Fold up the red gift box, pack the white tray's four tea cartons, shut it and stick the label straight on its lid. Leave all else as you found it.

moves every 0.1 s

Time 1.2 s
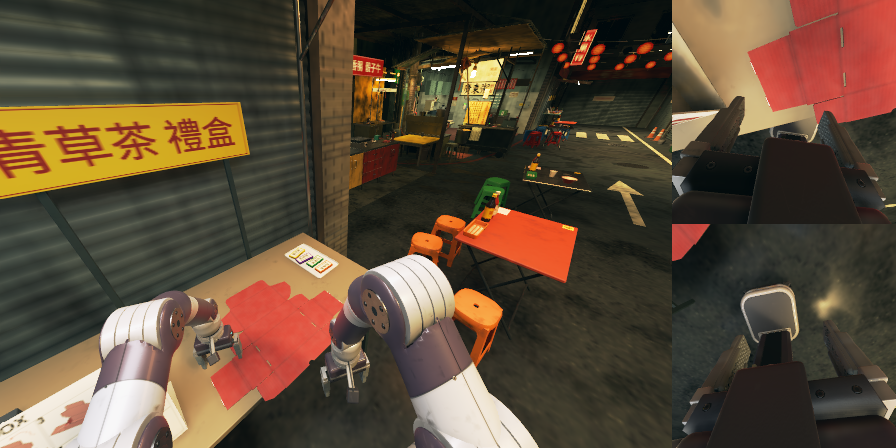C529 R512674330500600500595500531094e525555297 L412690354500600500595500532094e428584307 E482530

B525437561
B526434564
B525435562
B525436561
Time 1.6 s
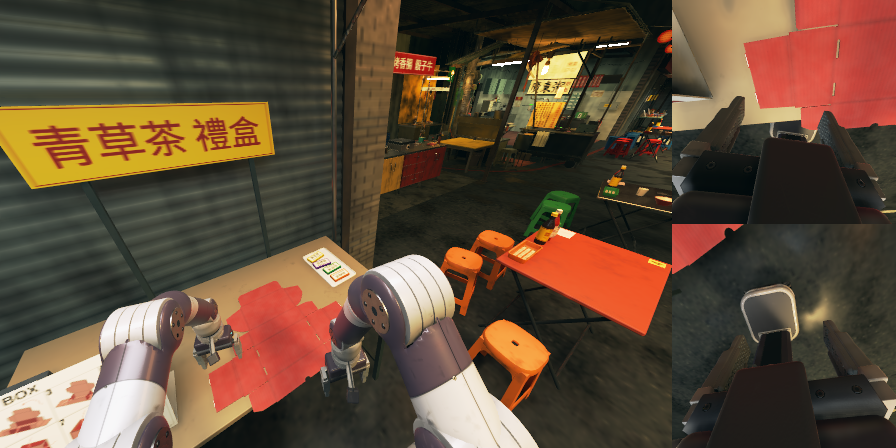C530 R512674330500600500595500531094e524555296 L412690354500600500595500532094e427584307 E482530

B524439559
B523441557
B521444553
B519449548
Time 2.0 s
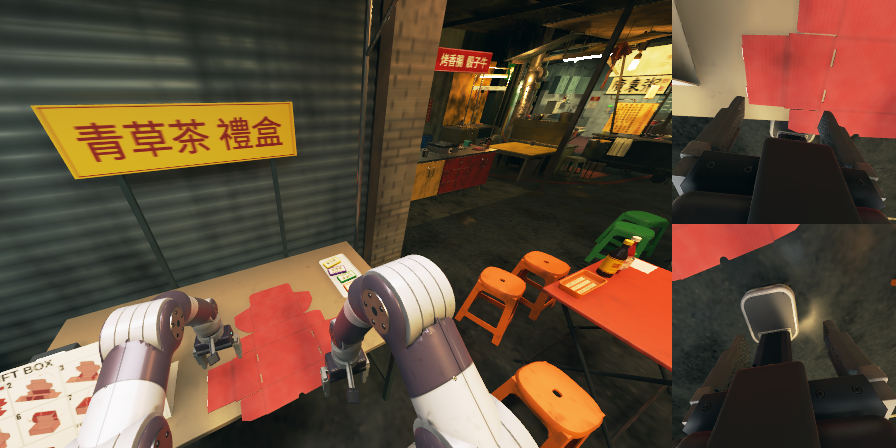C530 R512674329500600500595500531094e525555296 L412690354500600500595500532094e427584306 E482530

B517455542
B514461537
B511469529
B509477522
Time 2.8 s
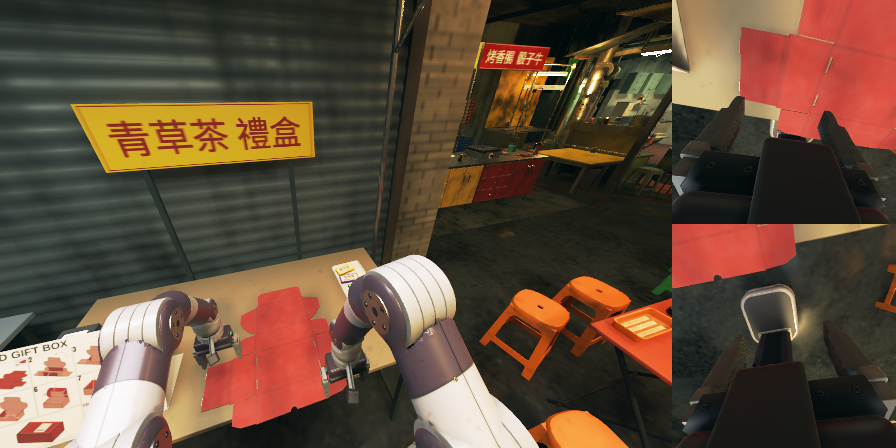C530 R512674329500600500595500531094e526555298 L412690354500600500595500532094e429584307 E482530

hold
hold
hold
hold
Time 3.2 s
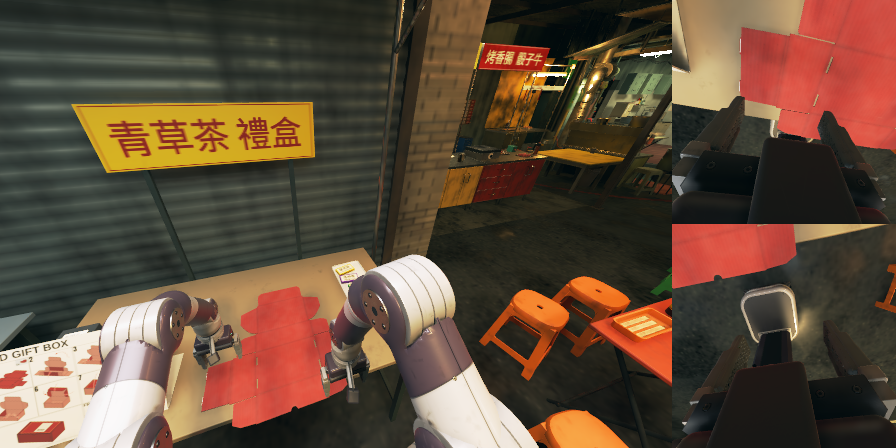C530 R512674329500600500595500531094e527555299 L412690354500600500595500532094e429584307 E482530

hold
hold
hold
Re501502498 Le500502499
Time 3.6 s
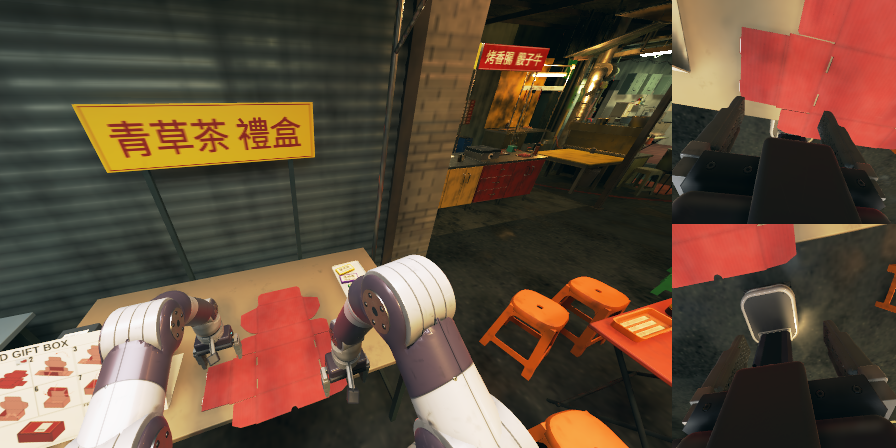C530 R512674330500600500595500531094e527555299 L412690354500600500595500532094e429584307 E482530

Re503503495 Le501503498
R501498499e504505493 L501498499e501504497
Re505506491 Le501504496
R500499499e505508490 Le501506496
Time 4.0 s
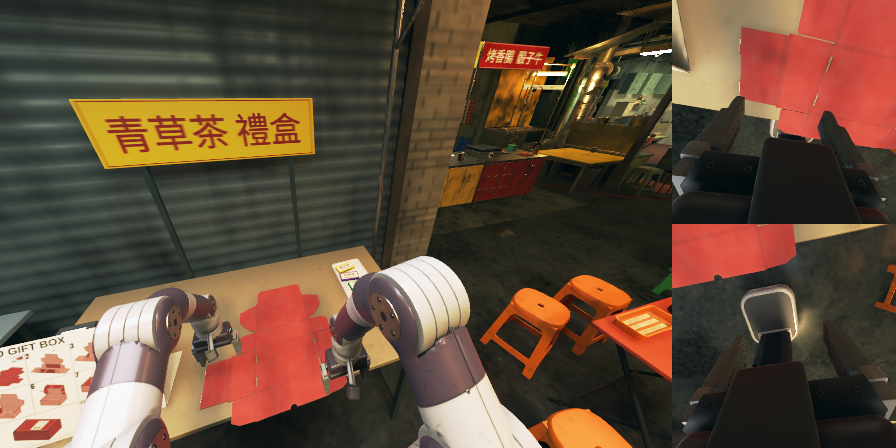C530 R512669329500600500595500531094e528553296 L412686354500600500595500532094e429581306 E482530

Re505509490 Le501507495
Re506510489 Le502508495
Re506510489 Le502508495
Re505510490 Le501508495
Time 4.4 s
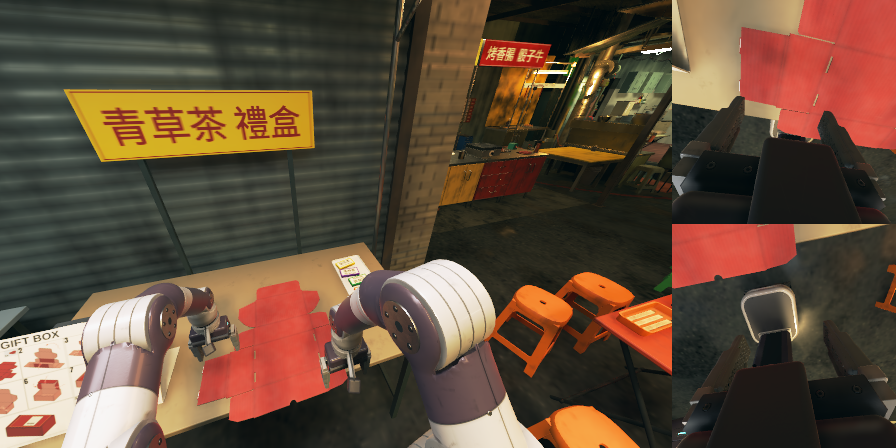C530 R512662330500600500595500531094e531550290 L412678354500600500595500532094e430576303 E482530

Re505510491 Le501508495
Re505511491 Le501508496
Re505511491 L500499499e501508496
Re504511492 Le501508496
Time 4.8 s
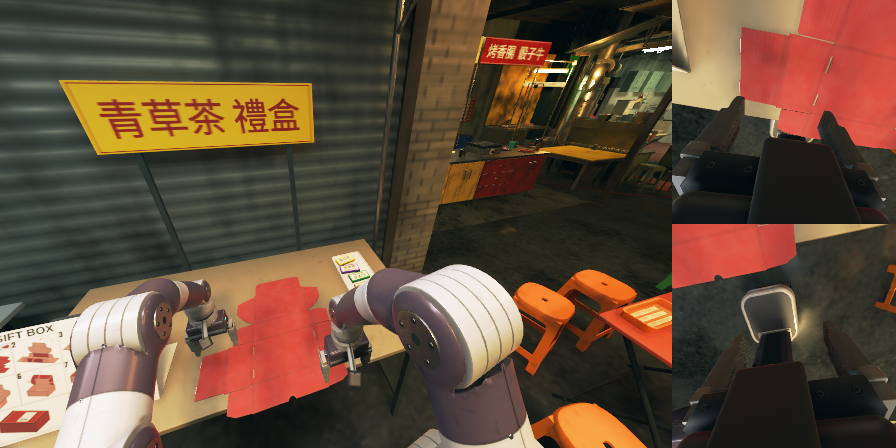C530 R512656330500600500595500531094e533548286 L412672354500600500595500532094e431573301 E482530

R500500499e504510493 Le502509496
Re504511492 Le501509496
Re504511492 Le502509496
R501500499e504512493 L500500499e501509496
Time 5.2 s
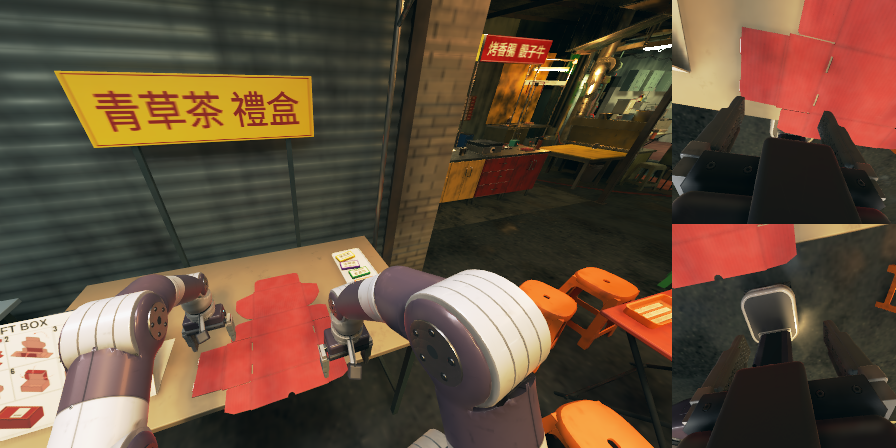C530 R512650330500600500595500531094e535547282 L412666354500600500595500532094e432571299 E482530

Re504512493 Le502509496
Re504513493 Le502509496
R500500499e503511495 L501500499e502508497
Re501506498 Le501505499
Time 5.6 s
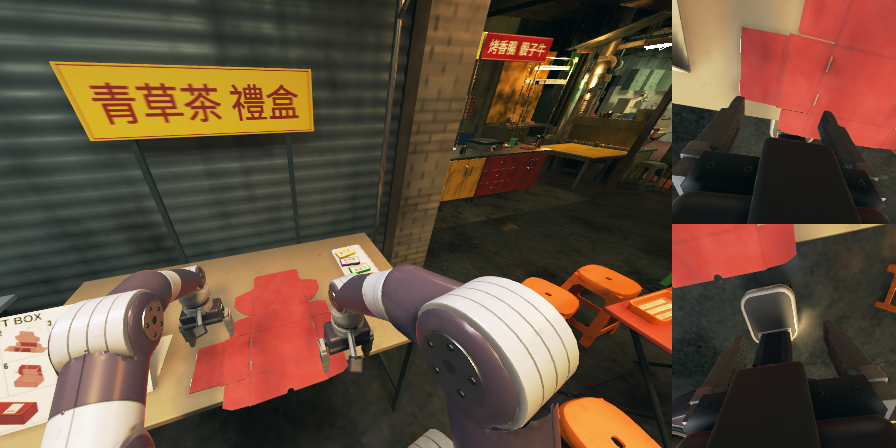C530 R512644330500600500595500531094e537546279 L412660354500600500595500532094e432568297 E482530

hold
hold
E501501
E512514
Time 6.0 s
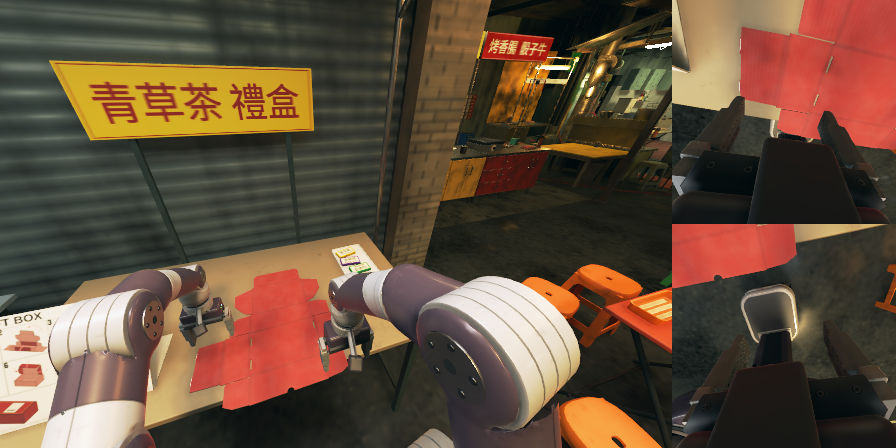C530 R512644330500600500595500531094e537546279 L413660354500600500595500532094e433568297 E482530

E534540
E557567
E568579
E558568
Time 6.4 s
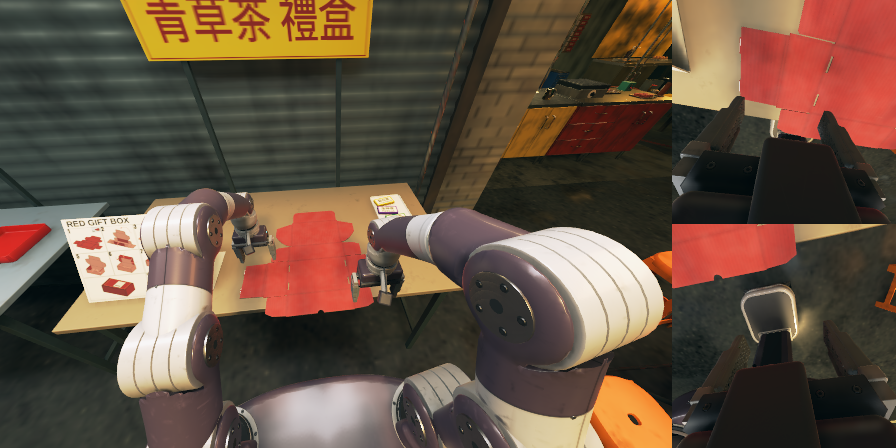C545 R535638328500600500600500508094e547540272 L444654374500600500600500509094e450563314 E495546

hold
hold
hold
hold
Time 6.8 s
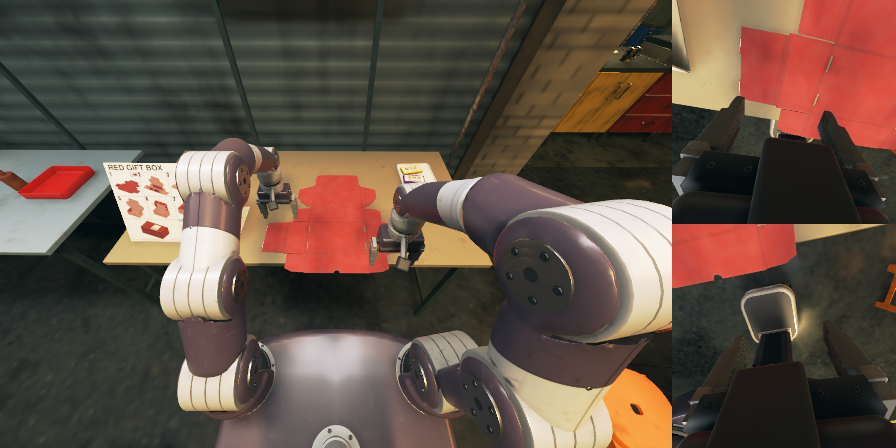C551 R543636326500600500600500500094e551538269 L456653380500600500600500501094e457561320 E500551

hold
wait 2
R500501499e500501501 L500500499e500502500
R500507499e500507501 L500506499e500508500
R500514499e500513502 L500514499e500514501
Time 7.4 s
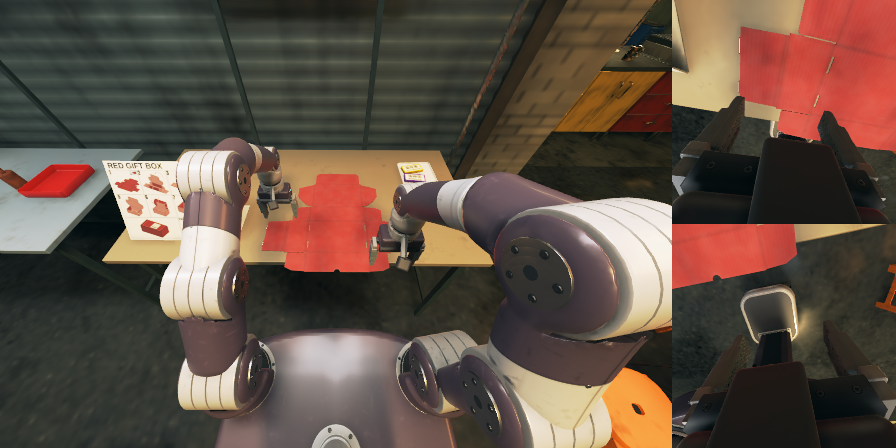C551 R543637326500600500600500499094e551537270 L456653380500600500600500500094e458560320 E500551

R500518499e500516502 L500518499e500516502
R500516499e500515501 L500515500e500515501
R500508499e501513497 L500508499e501512499
Re500507497 Le500506498
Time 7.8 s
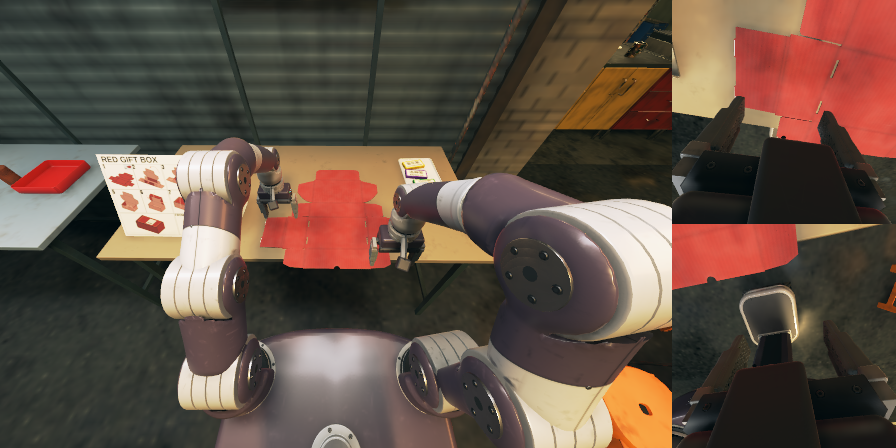C551 R543636326500600500600500499094e551538269 L456652380500600500600500500094e458560320 E500552

hold
hold
hold
R496505513502500500491e497499516 L499502504502500500490e500502501
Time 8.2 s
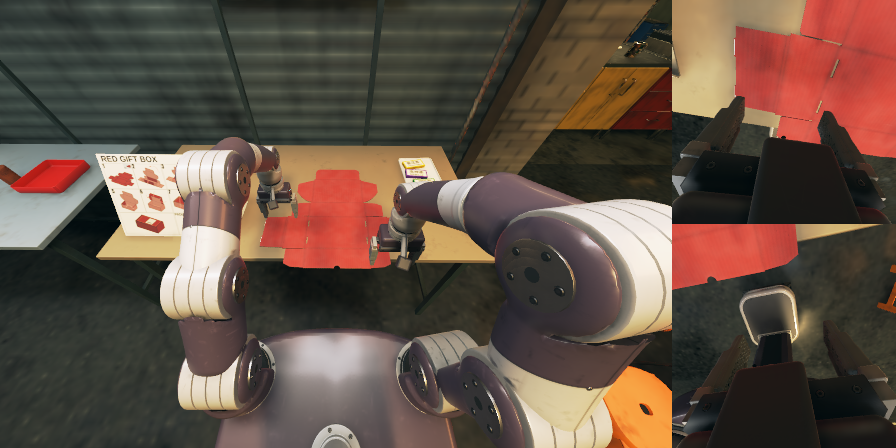C551 R543636326500600500600500499094e551538269 L456652380500600500600500500094e458561320 E500551

R492510528504500500476e497500515 L499504508504500500474e499502503
R488515541505500500500 L498506513506500500500
R486518550506500500485 L497508515507500500485
R484519554507500500500 L497508516508500500500
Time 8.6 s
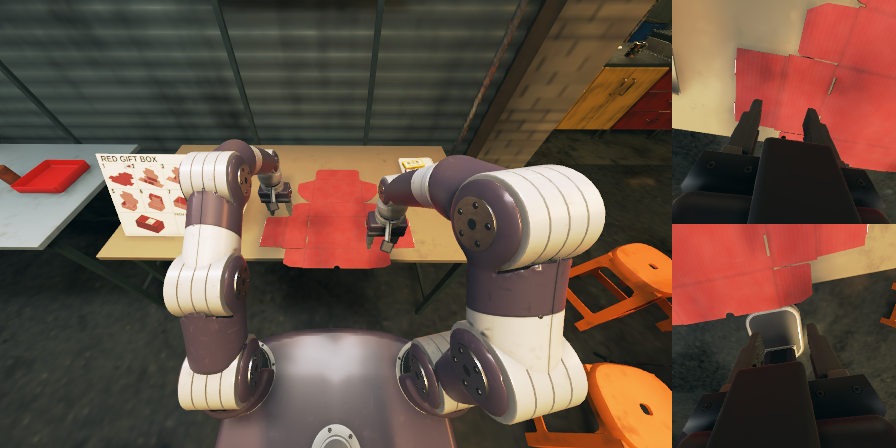C551 R538643345501600507600499499055e548542284 L455656386500600509600500500053e457562321 E500551

R484519553508500501485 L497508515508501500483
R484518553509500501500 L497507514508501500500
R485518553509501500485 L497507515508500500484
R484519554509501500500 L497509516508500500500
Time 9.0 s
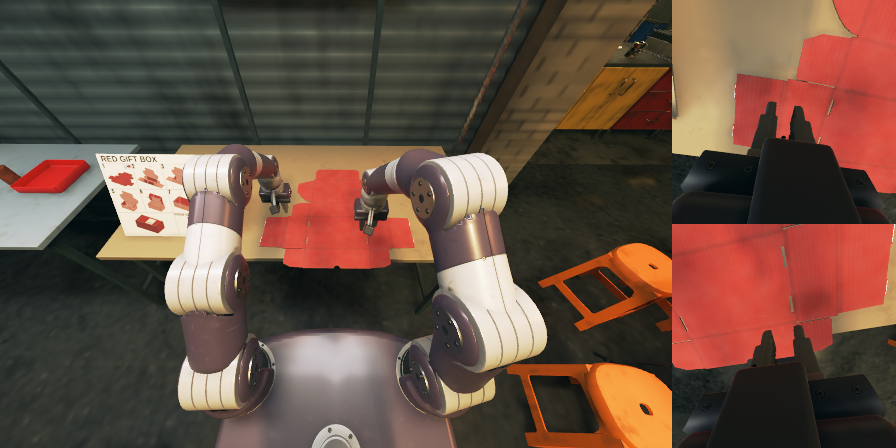C551 R531652368501598517600499498025e543551302 L454659393500598520600500500020e456565323 E500551

R484518554508500501486 L497510517508500500488
R484518554508500501500 L497511519507500500500
R485519554509500500489 L498513521507500500494
R487522553508500500500 L499515522506500500500
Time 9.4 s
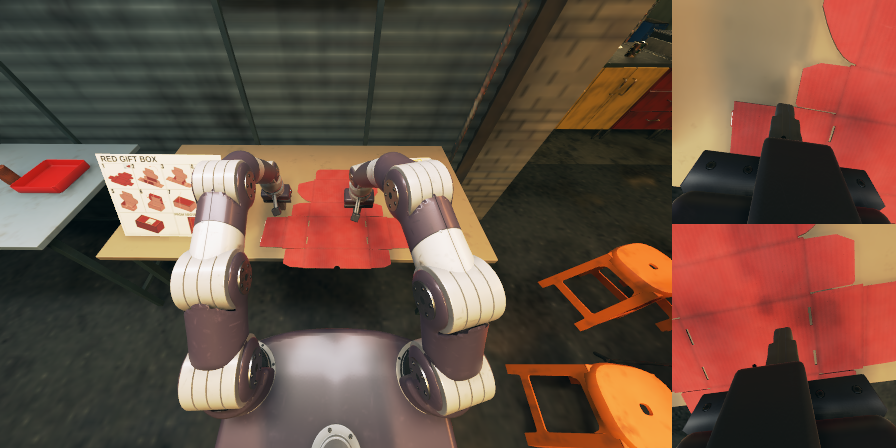C551 R526659389501597526600500498000e538565317 L453665401500596529600500500000e456570326 E500551

R490524550507500501500 L499515522504500500500
R494523541 L500513518
R497520530503500500500 L500511513
R500511515 L501505506
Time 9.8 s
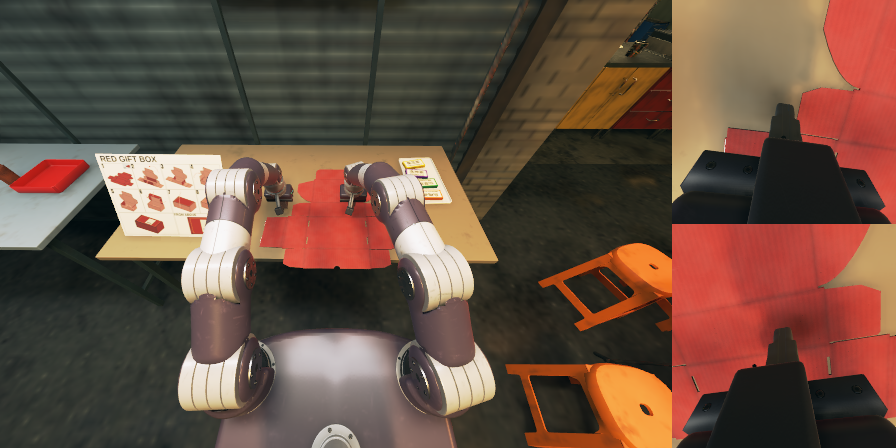C551 R523670407501595531600500498000e536582329 L452672409500595531600500500000e455579331 E500551

R501503504
hold
hold
L500499500
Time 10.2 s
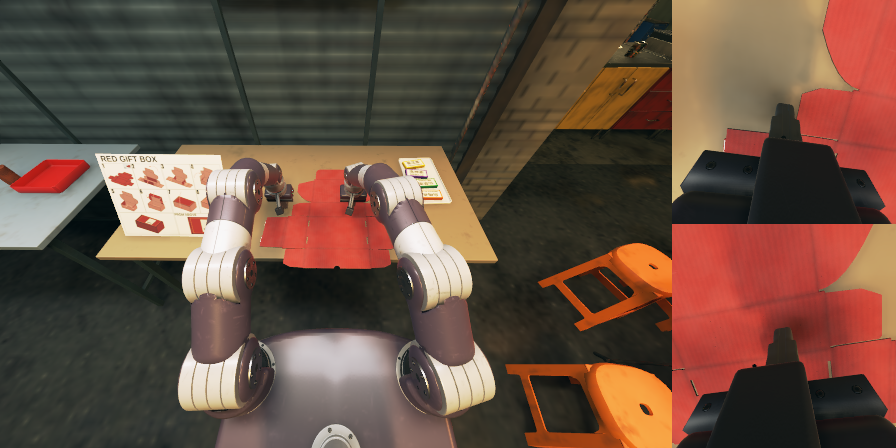C551 R523671408501595532600500498000e536583330 L453671409500595532600500500000e456579332 E500551

hold
R501503500 L501504500501501500500
R501511502500499500500 L503512500
R502515502 L504515500
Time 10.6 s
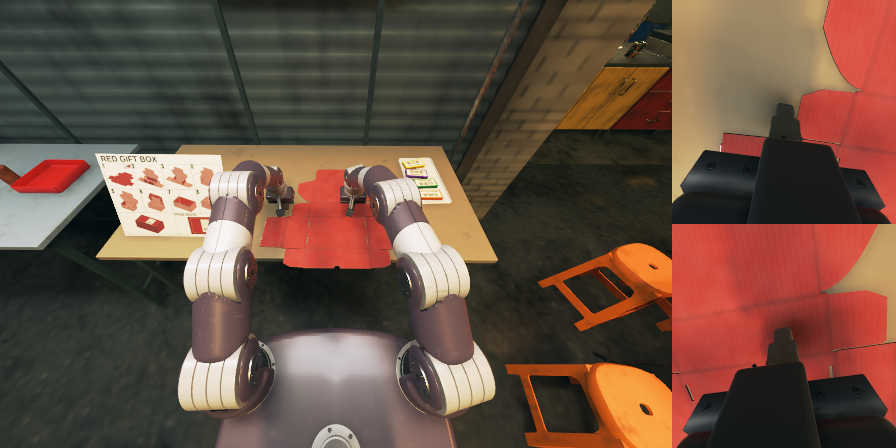C551 R523674409501595532600500499000e536585331 L453675410500595532600500499000e456581333 E500551

R502513501 L504512500
R501509499 L503508499
R500505499 L501505499
R500506499 L501507499
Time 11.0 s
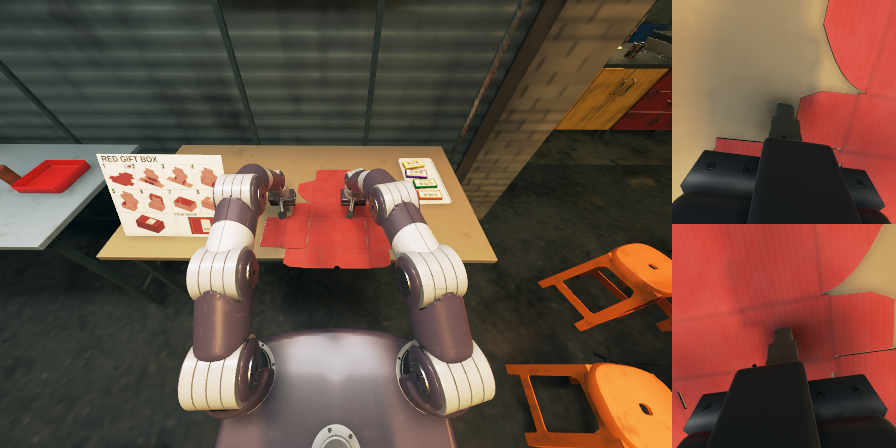C551 R523677410500595533600500499000e536588333 L454677411500594533600500499000e456584334 E500551

hold
hold
R500507499 L503505498
L505503497
R500508499 L509502497
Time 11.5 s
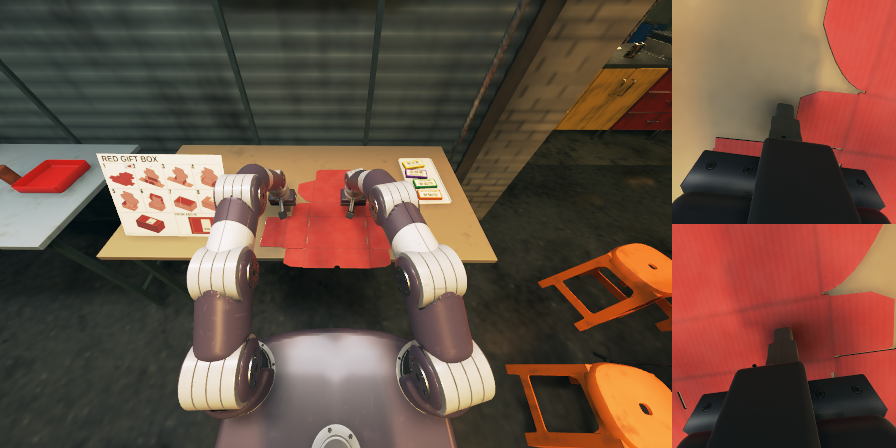C551 R524676410501595532600500499000e536588333 L454677411500594533600500499000e457584335 E500551

L511502498
L509498499
L506494499
L506487500
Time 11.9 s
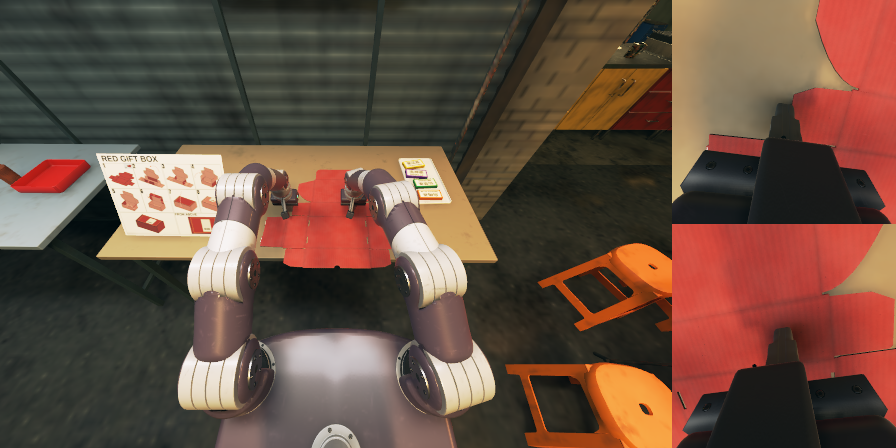C551 R524676410501595532600500499000e536588333 L457677410500594533600501499000e458583334 E500551

L508481499
R500508499500499501500 L512478499
L516479499
L520480499
